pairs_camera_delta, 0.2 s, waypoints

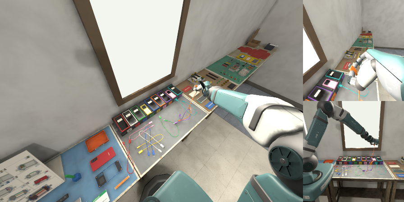R 298 -93 693, -40 1 91, 81 -45 37, 4, tips 18 34 107, 18 61 107, 6 45 63. Base. Head 52 50. Camera 825, 0 -64 -77

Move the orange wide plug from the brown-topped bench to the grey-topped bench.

position x=+24 y=+1 z=+27 rotation rx=+0.5 ry=+1.0 rz=+1.1 grip=-4 thumb thumb_x=+1 thumb_y=+8 thumb_z=-4 index index_x=+2 index_y=-8 index_z=-5 middle middle_x=+0 middle_y=+0 middle_z=+0 | base forward=+0 left=+0 turn_left=+0.0
